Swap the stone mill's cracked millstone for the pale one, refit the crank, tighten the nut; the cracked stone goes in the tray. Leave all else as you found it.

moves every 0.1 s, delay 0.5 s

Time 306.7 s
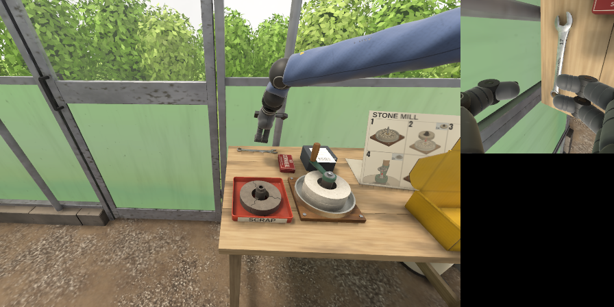C533 R534598453495580560487559420045t500465659i515533660m485533660e615494332 E507532

hold
R499499499
hold
hold
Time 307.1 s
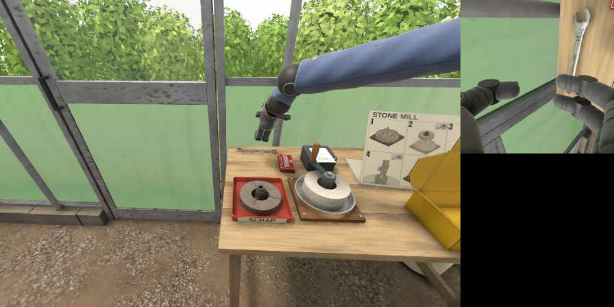C533 R534590451493565576486575435045t500465659i515533660m485533660e623494327 E507532

R499499500
hold
R498499500
hold
hold
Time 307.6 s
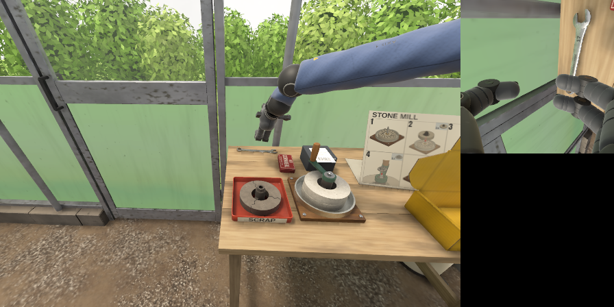C533 R534590451493564576485575436045t500465659i515533660m485533660e624494327 E507532

hold
hold
hold
hold
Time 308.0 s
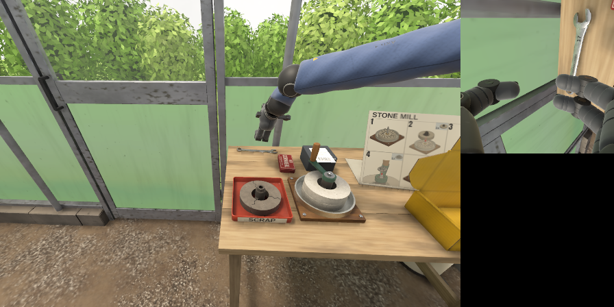C533 R534590451493564576485575436045t500465659i515533660m485533660e623494327 E507532

hold
hold
hold
hold
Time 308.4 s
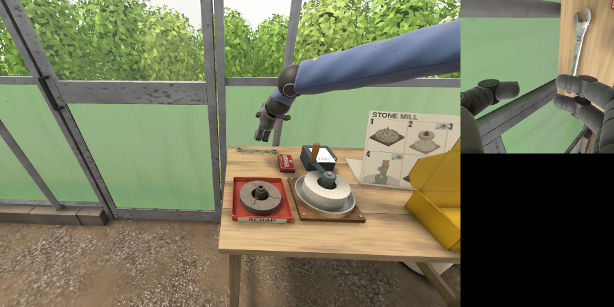C533 R534590451493564576485575436045t500465659i515533660m485533660e623494327 E507532

hold
hold
hold
